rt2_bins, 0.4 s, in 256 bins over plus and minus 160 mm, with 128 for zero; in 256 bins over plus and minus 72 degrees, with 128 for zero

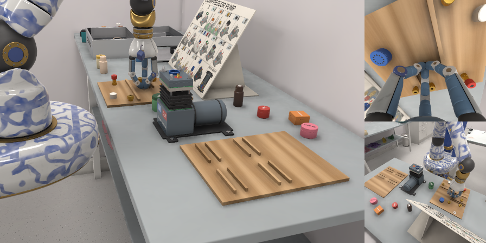R 403 320 24, 0 0 -100, -69 72 0, 1, tips 0 -8 146, 8 4 147, -7 4 147. Base. Camera 167 -825 406, 28 87 -40, 96 -29 3

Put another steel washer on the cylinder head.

0 129 128 131 128 128 128 255 128 128 128 128 128 128 128 128 128 128 128 128
